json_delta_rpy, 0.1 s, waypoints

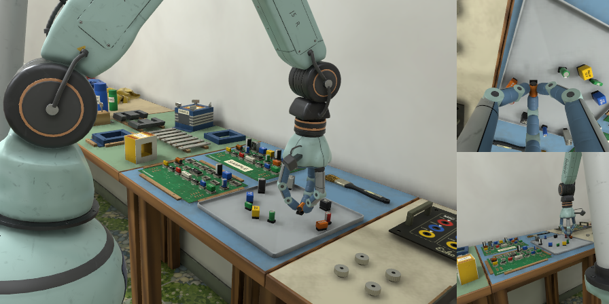R 411 -60 53, 1 -1 -100, 0 100 -1, 10, tips 0 -13 146, 12 8 146, -10 6 146. Base. Camera -108 -641 411, 48 82 -31, 87 -49 3

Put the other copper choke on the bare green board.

{"arm": {"position": {"x": -1.4, "y": 38.2, "z": 22.3}, "rotation": {"roll": -0.2, "pitch": 0.6, "yaw": -17.4}, "grip": 0.00, "thumb": {"thumb_x": 0.0, "thumb_y": 8.7, "thumb_z": -4.8}, "index": {"index_x": -10.9, "index_y": -8.0, "index_z": -6.5}, "middle": {"middle_x": 8.8, "middle_y": -4.3, "middle_z": -4.4}}, "base": {"forward": -0.1, "left": 0.0, "turn_left": 0.0}}
